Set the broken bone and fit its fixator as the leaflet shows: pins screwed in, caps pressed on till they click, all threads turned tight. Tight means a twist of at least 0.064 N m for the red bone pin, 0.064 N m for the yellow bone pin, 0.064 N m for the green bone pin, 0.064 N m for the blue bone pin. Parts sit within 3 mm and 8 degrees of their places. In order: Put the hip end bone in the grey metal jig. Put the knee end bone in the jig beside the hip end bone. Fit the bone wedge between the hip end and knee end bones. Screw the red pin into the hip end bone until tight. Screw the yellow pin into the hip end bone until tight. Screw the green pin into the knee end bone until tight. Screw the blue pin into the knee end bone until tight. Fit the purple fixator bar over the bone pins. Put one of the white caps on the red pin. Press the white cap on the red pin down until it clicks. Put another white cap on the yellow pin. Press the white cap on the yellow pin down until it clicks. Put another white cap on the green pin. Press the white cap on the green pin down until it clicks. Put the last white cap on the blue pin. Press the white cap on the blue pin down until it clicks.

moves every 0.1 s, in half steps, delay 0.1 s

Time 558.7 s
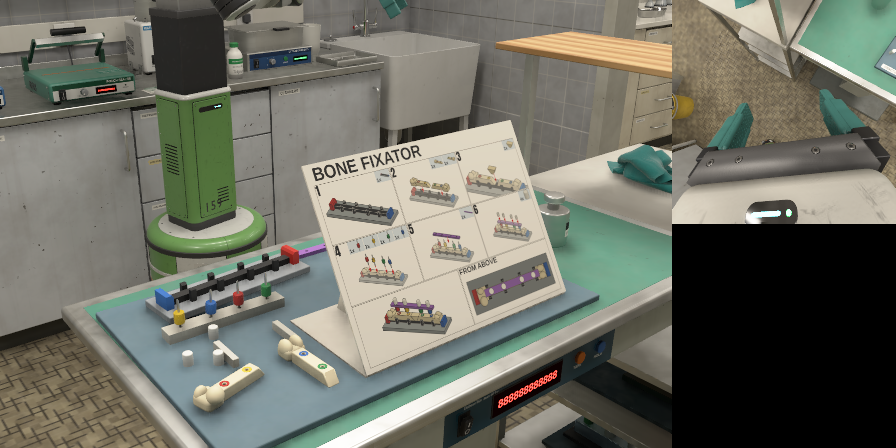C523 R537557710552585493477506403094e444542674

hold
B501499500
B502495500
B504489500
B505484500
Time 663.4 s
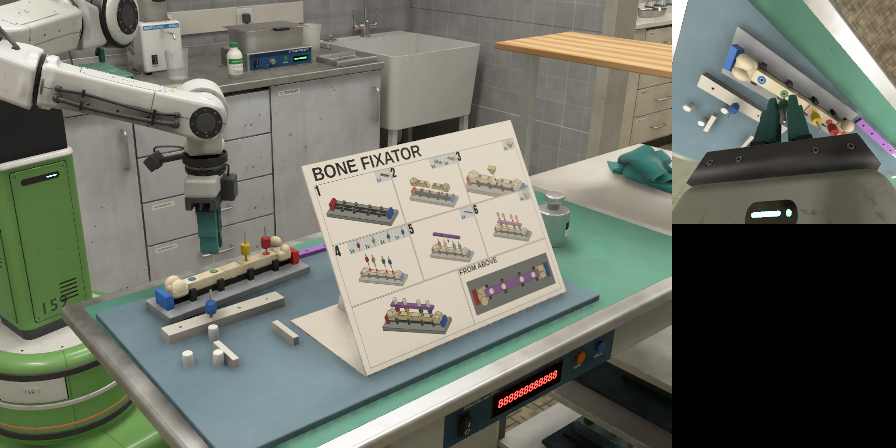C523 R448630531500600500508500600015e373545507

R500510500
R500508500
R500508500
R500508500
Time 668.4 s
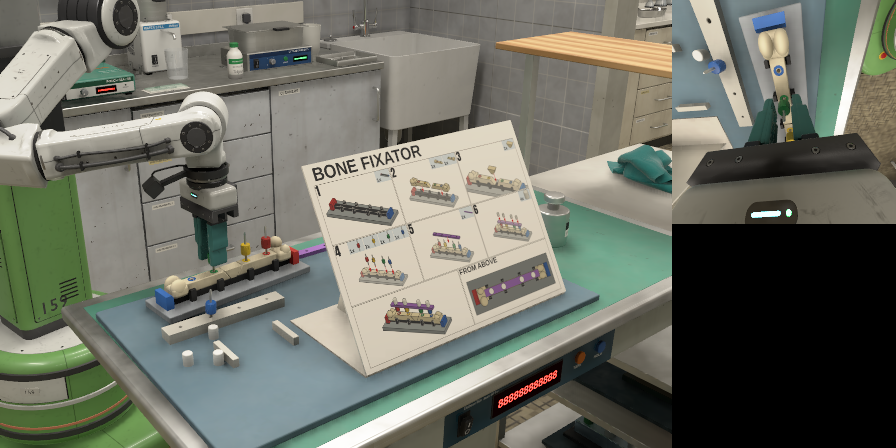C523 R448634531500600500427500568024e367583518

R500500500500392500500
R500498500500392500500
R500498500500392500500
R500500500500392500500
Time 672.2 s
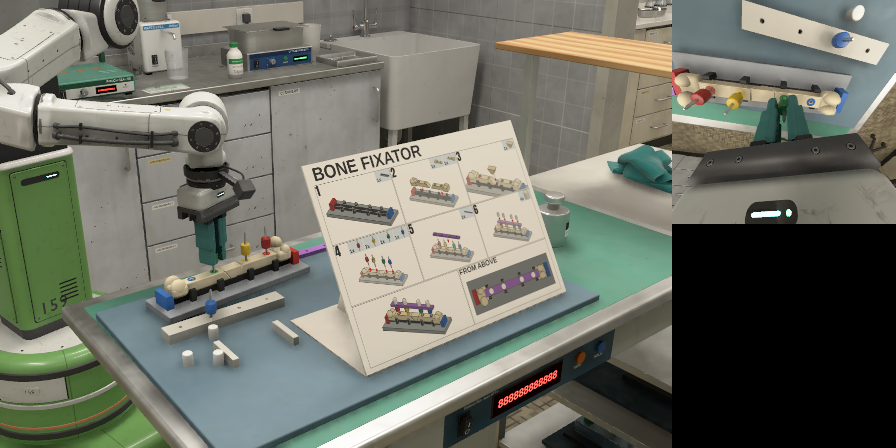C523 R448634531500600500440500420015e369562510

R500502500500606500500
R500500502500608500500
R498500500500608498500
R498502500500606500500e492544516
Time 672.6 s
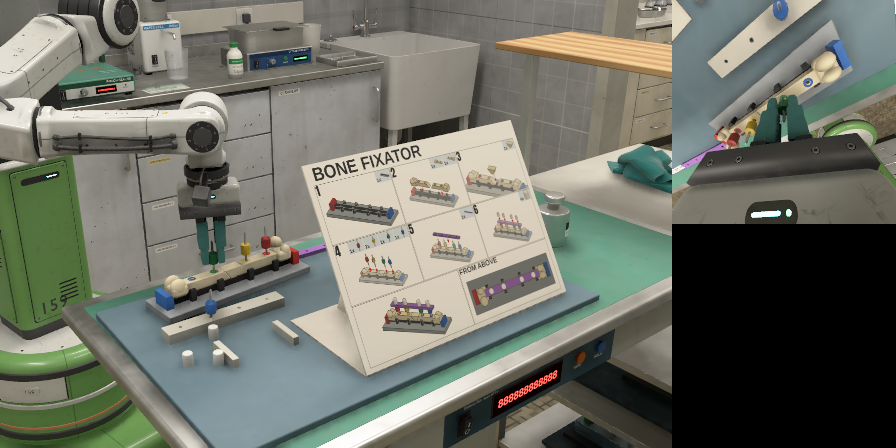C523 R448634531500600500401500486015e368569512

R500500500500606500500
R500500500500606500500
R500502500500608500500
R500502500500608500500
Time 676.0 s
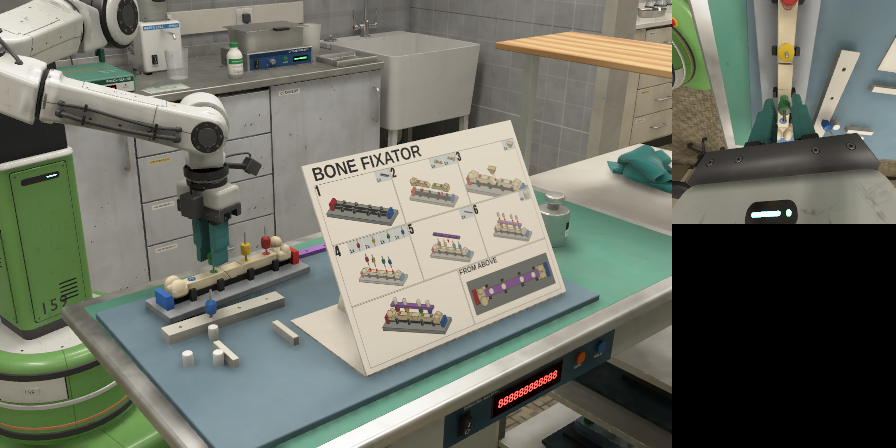C523 R448634531500600500586500449024e374549507

R500500500500426500500
R500498500500460500500e500498500
R500498500500484500500
hold
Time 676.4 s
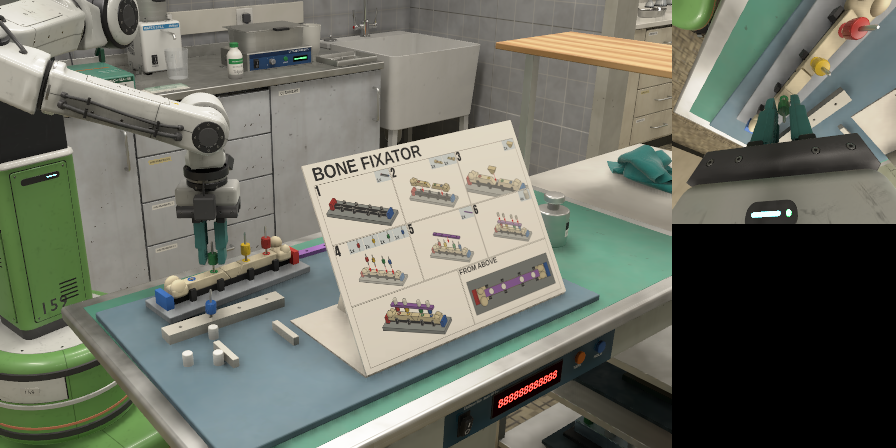C523 R448634531500600500600500501016e375545507

hold
hold
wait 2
R500500502500546500500
R500500502500590500500
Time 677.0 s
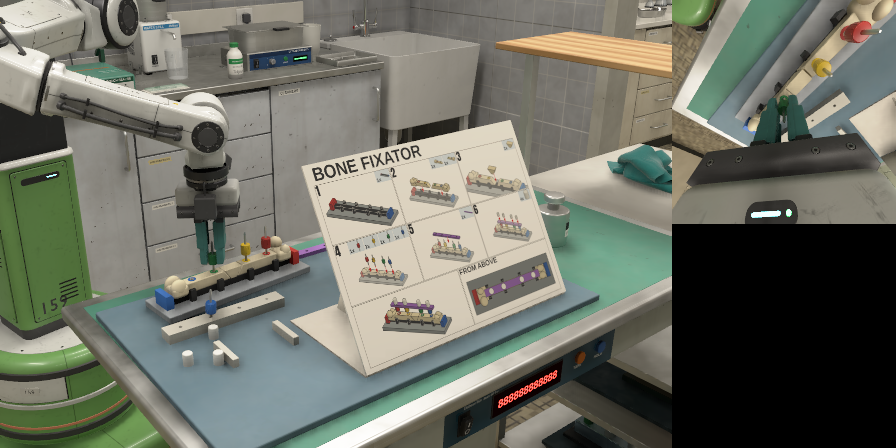C523 R448634531501600500600499499015e375546507

R500500500500608500500
R500500500500610500500
R500500500500610500500e486532504
R500500500500610498500
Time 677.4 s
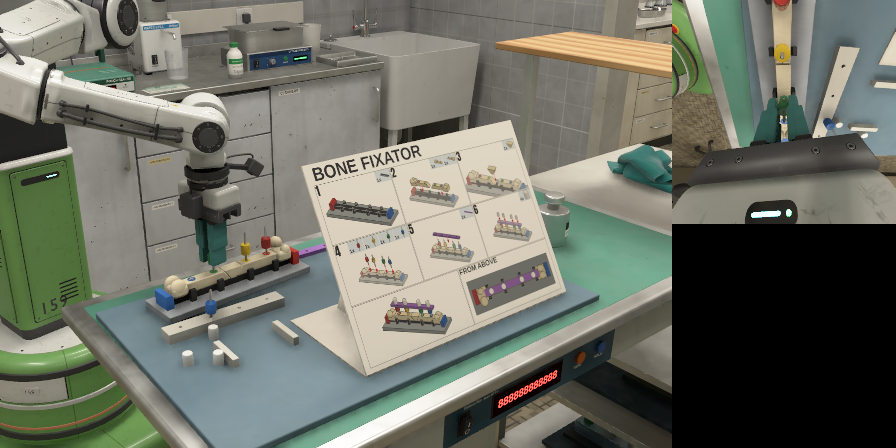C523 R448635531500600500570500429015e374549507

R500500500500610498500
R498500500500610498500
R500500500500610498500
R500500500500610500500
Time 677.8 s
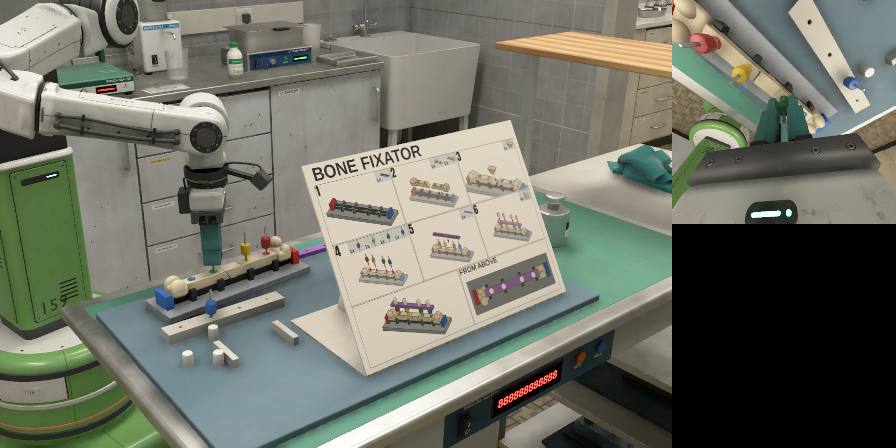C523 R448635531500600500497500400015e371556508

R500500500500610500500e488538508
R500500500500610498500
R498500502500610498500
R500500500500610500500
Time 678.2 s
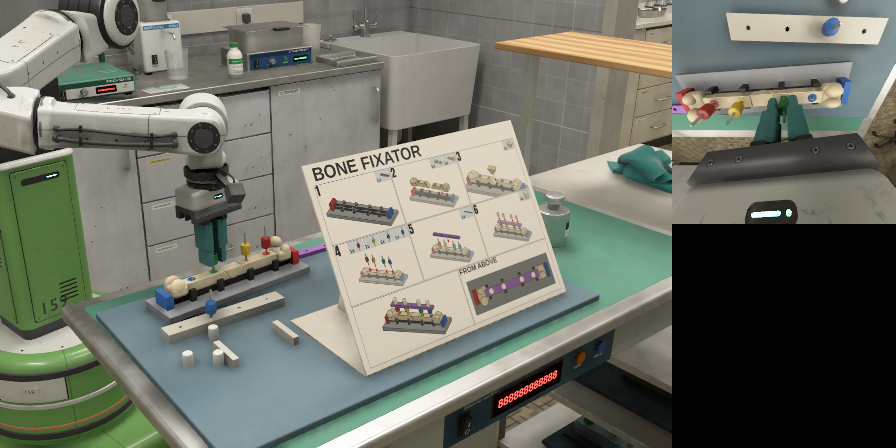C523 R448635531500600500425500433015e369564510

R500500500500610500500
R500500500500610500500
R500500500500610500500e492546516
R500500500500610500500
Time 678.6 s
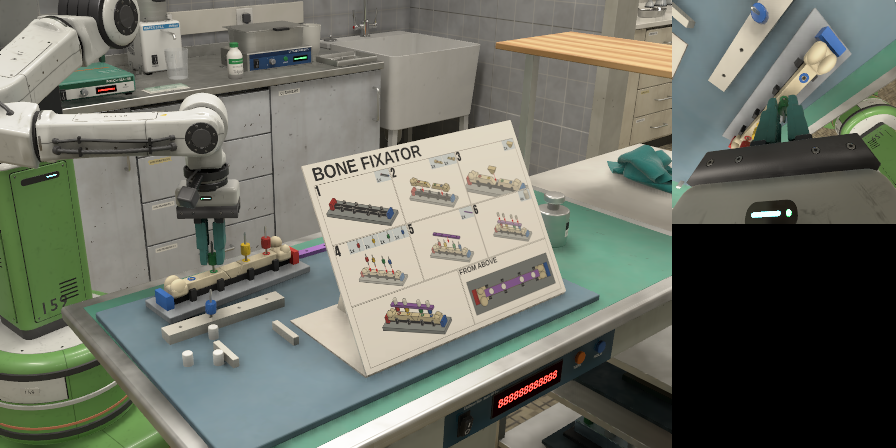C523 R448635531500600500400500508015e368571513

R500500500500610500500
R500500500500610500500
R498500500500610498500
R498500500500604500510
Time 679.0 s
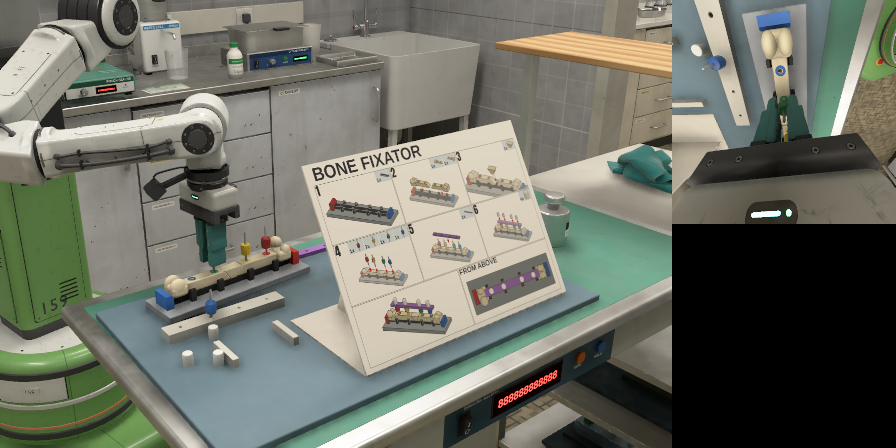C523 R448635531500600500437500578015e367581517

R500500500500574500509
R500500500500540500500
hold
R500500500500504500500
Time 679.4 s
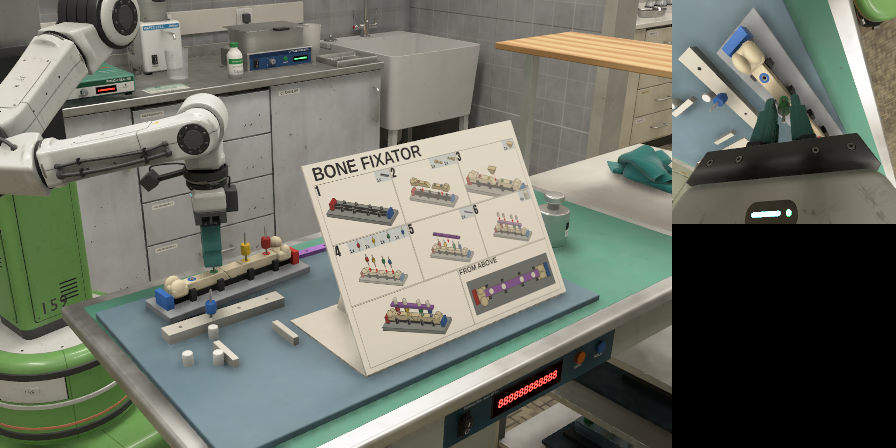C523 R448635531500600501479500598024e367588520

hold
hold
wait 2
R500500502498456500500e502486492
R500500502498412500500
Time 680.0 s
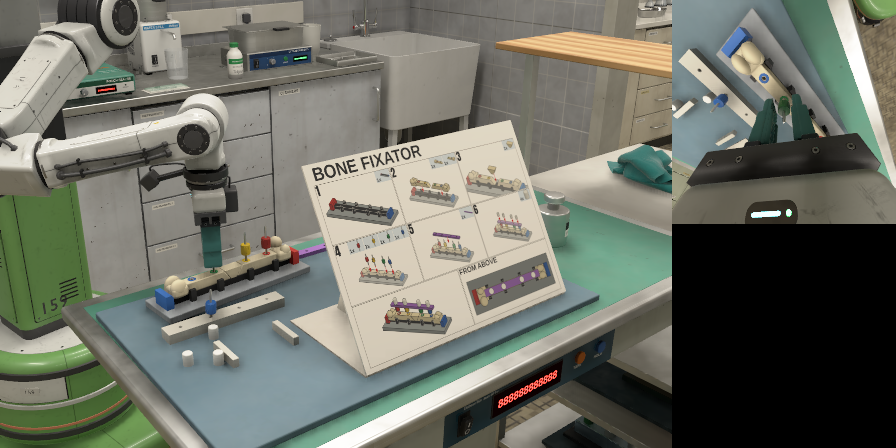C523 R448635531500600500479500598024e367588520

R500498500500396502500
R500498500500396502500
R500500500500394500500
R500500500500394500500
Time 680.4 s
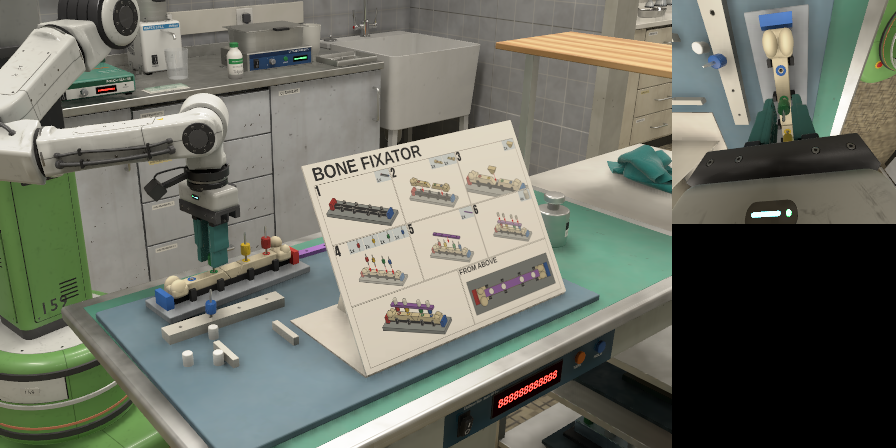C523 R448635531500600500422500562024e367579516

R500498500500394502500e506464486
R500498500500394502500
R500500502502394500500
R500500500502394500500
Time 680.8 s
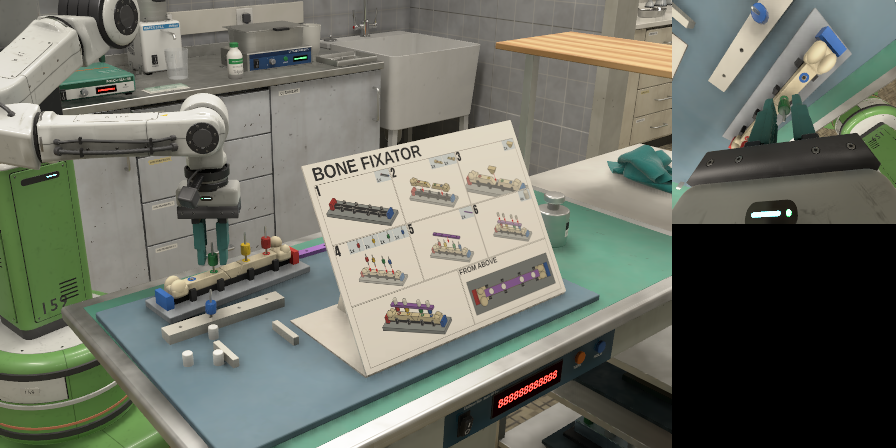C523 R448635531500600500401500489024e368571512

R498500500500394500500
R500498500500394500500
R500498502500394500500
R500498500500394500500e508474494
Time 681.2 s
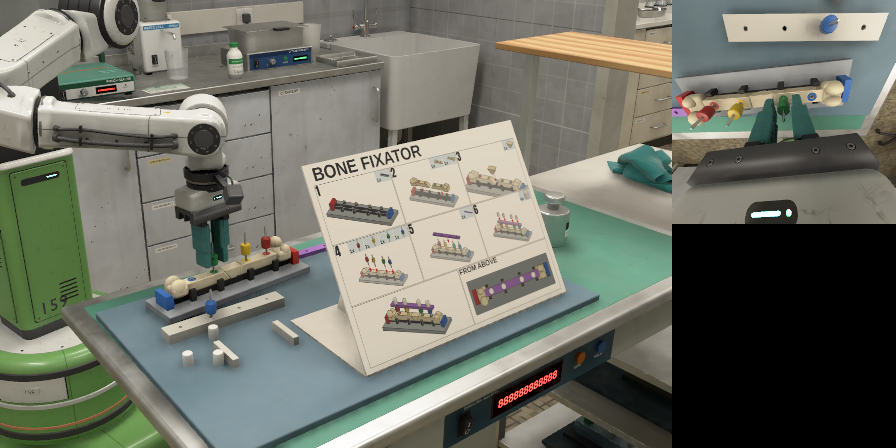C523 R448635531500600500437500422024e370562510

R500500500500394500500
R500500500500394500500
R500500500500394500500
R500498500500394500500
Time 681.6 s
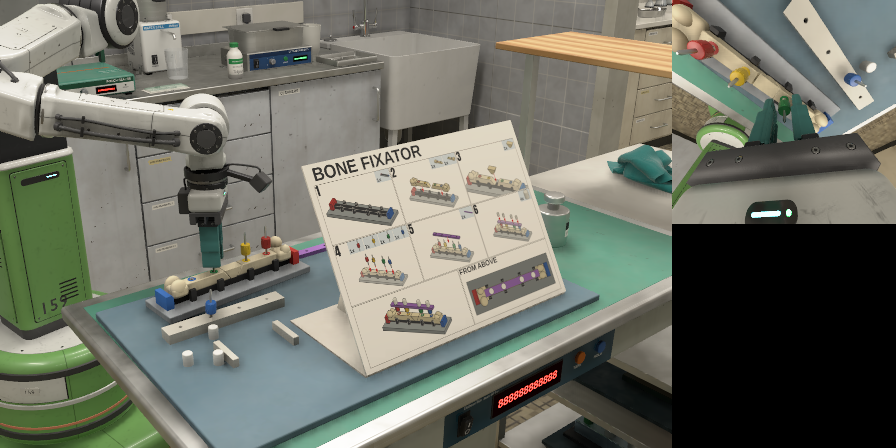C523 R448635531500600500511500401024e371556508

R500498500500396500500
R500498502500396502500e510480496
R498500500500394502500
R500500500500400500476
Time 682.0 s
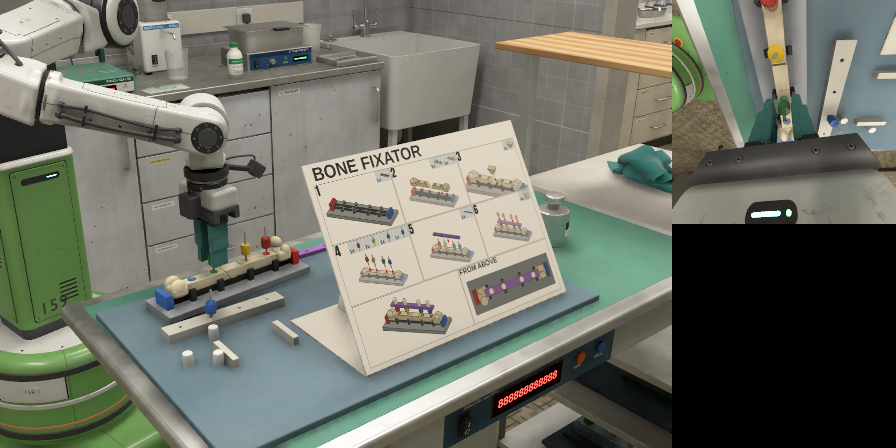C523 R448635531500600500570500429024e374550507

R500500500500428500500
R500500502500460500500
R500500500500484500500
hold
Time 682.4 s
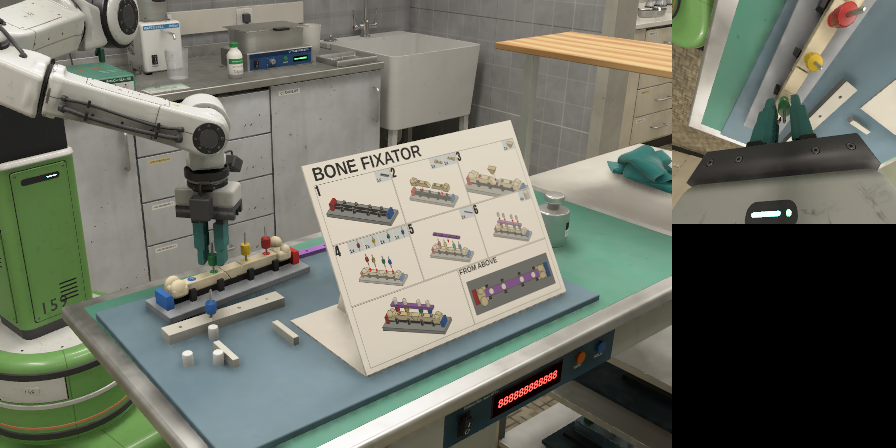C523 R448635531500600500599500485016e375546507

hold
hold
hold
R498498500500542500500
R498498500500584500500
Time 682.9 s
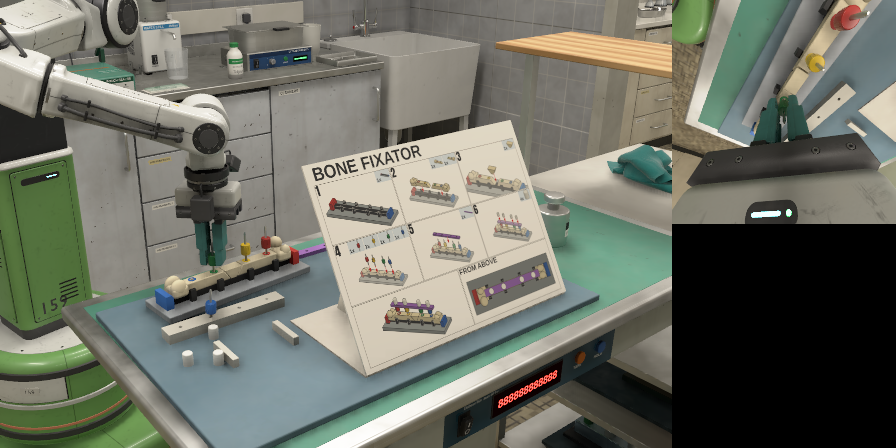C523 R448635531500600500599500487015e375546507

R500500500500602500500
R500500500500602500500e490530504
R500500500500602500500
R498500500500602500500
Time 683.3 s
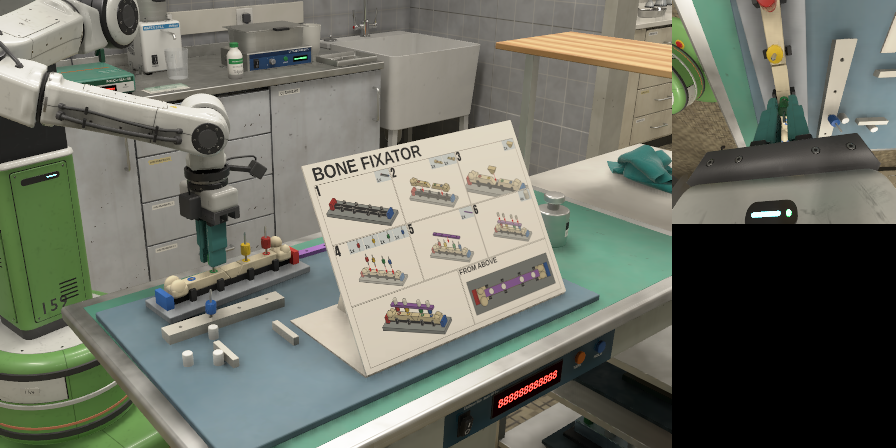C523 R448635531500600500562500422015e373551507

R498500500500604500500
R498500500500604500500
R498500500500602500500e490534508
R498500500500602500500
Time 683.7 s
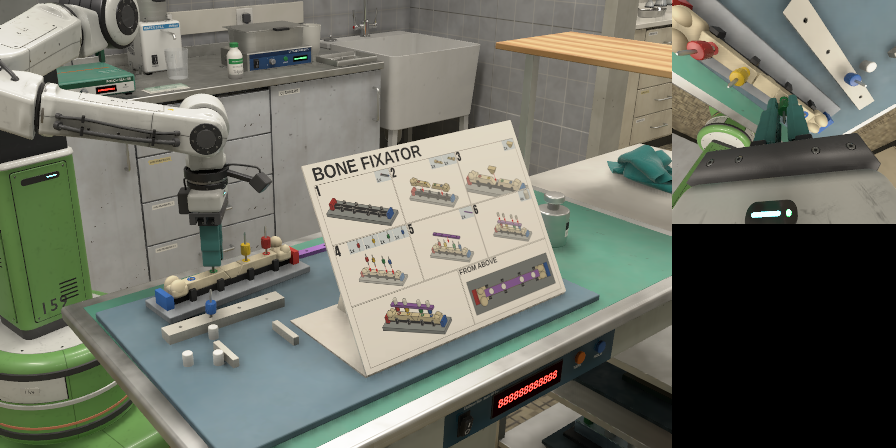C523 R448635531500600500491500400015e371556508

R498500502500602500500
R500500502500602500500
R500500502500604500500
R500500502500604500500
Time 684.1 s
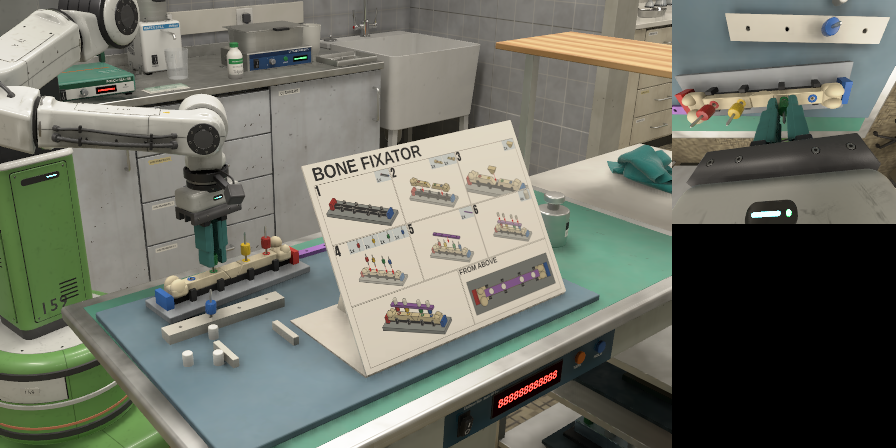C523 R448635531501600500432500427015e369563510

R500500500500602500500e492540512
R498500500502602500500
R498500500500602500500
R500498502500602500500
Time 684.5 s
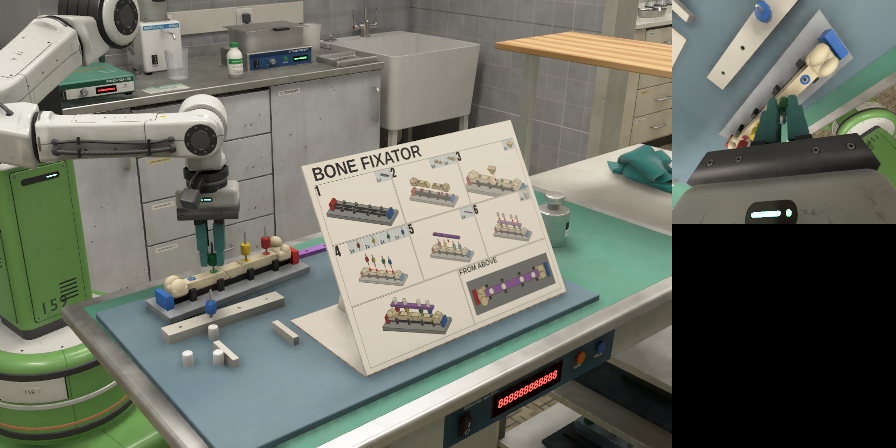C523 R448635531500600500400500503015e368571513

R500500502500604500500
R500500500500602500500
R500500500500594500500
R500500500500584500500e498544520
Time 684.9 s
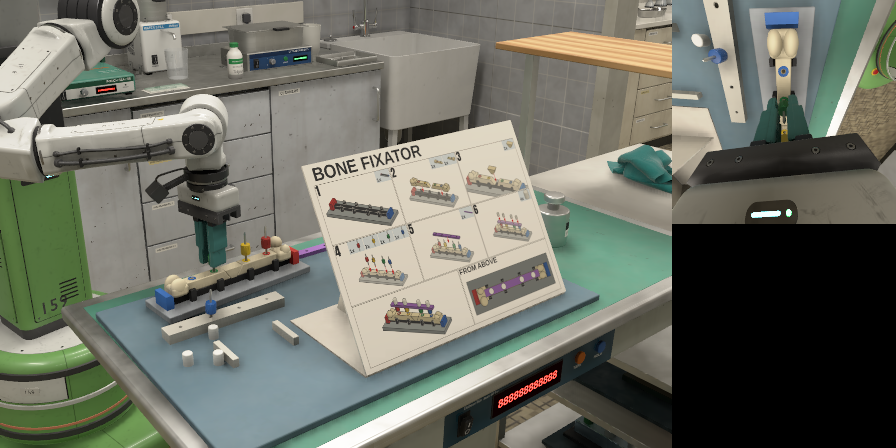C523 R448635531500600500429500570015e367579516

R500500500500568500500
R500500500500552500500
R500500500500536500500
R500500502500522500500
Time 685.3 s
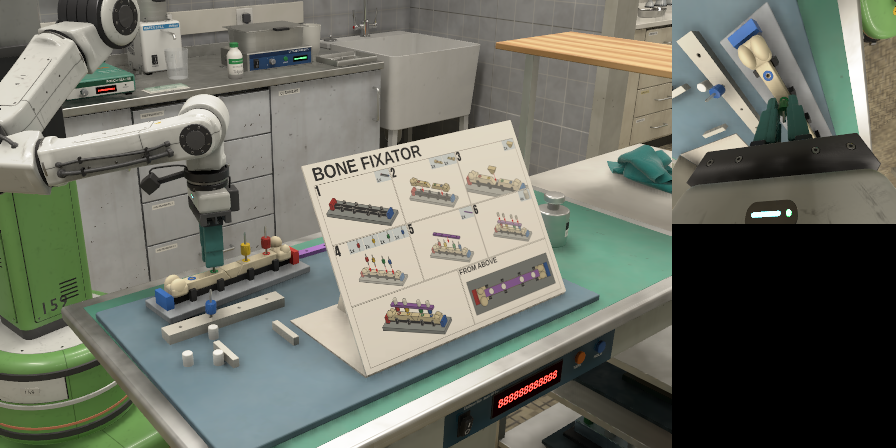C523 R448635531500600500464500593015e367586519

R500500502500512500500
R500500500500506500500
R500500500502504500500
hold
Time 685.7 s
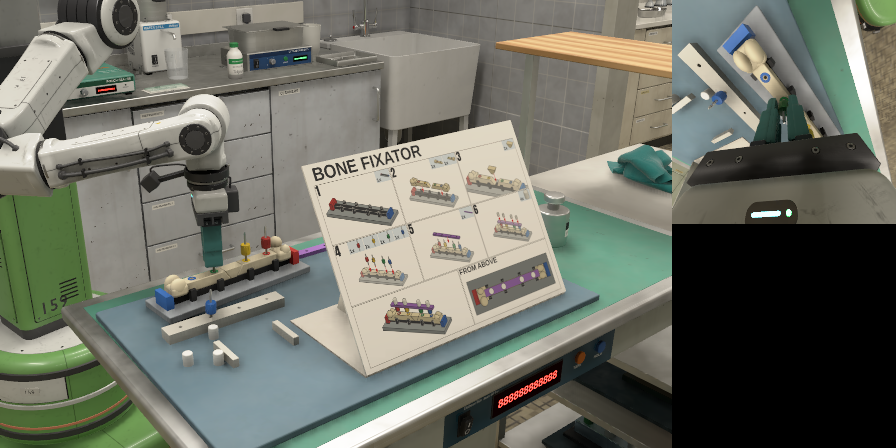C523 R448635531500600500474500597015e367588520

hold
R498500500500500500512
hold
hold
hold
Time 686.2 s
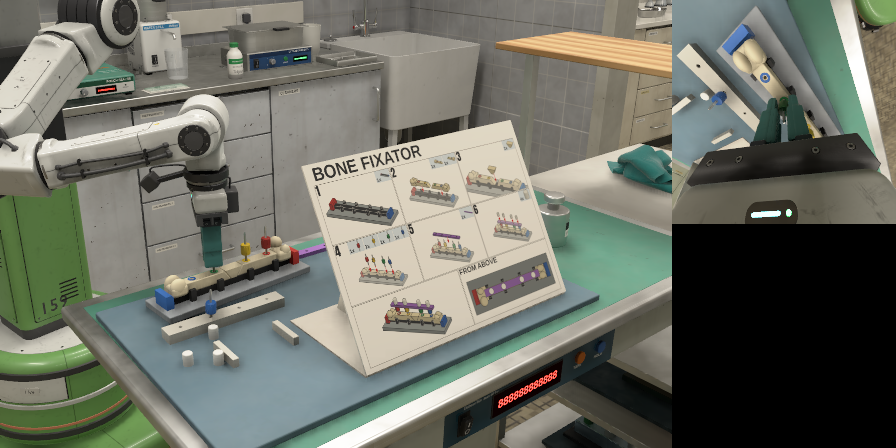C523 R448635531500600500475500597015e367588520

hold
hold
R500492502500500500505
R500464502
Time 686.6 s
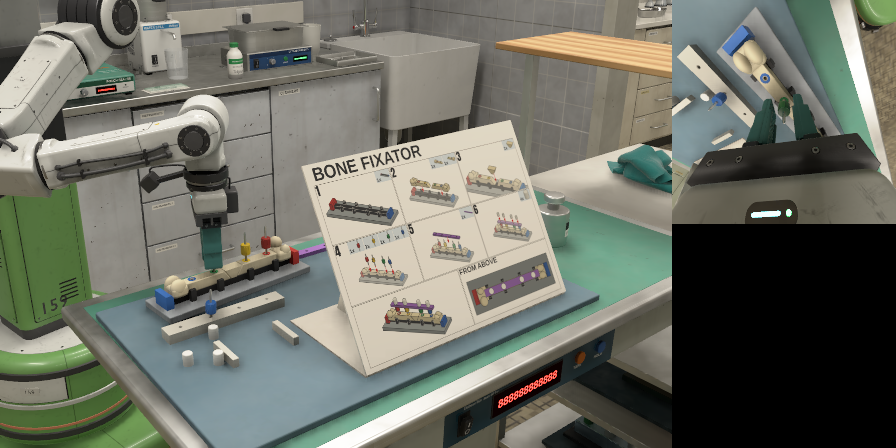C523 R448635531500600500475500597031e367588520

R502434498500496500500
R502428488500468500500e506438468
R502440476500436500500e500410462
R504460466502414500500e496418470
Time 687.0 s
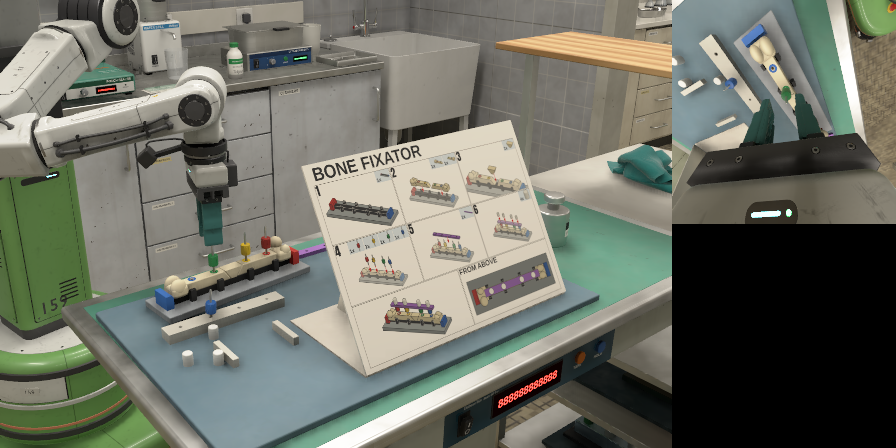C523 R448623530500600500460500592032e368581516

R504478464502402500500e494442482
R504490462502396500500e496462490
R504494464502394500500e498468492
R504498466502394500500e500476494
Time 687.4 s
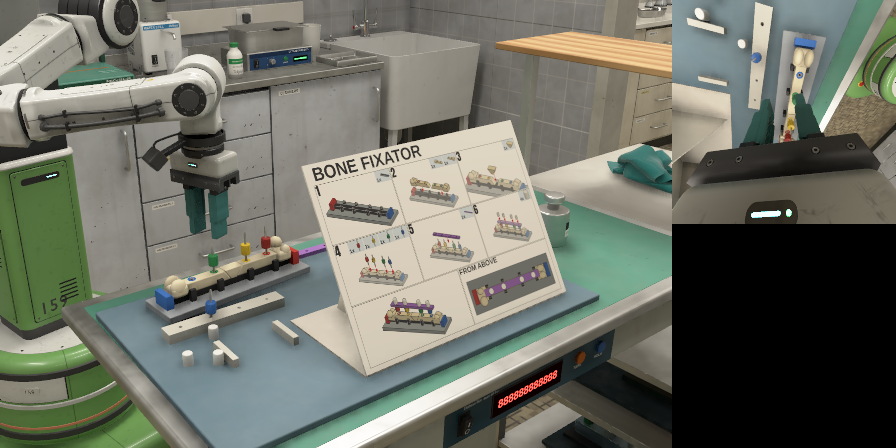C523 R449618522500600502409499542032e368567512

R504500468502396498500
R502502468504396498500
R502506468502394500500
R502510470502394500500
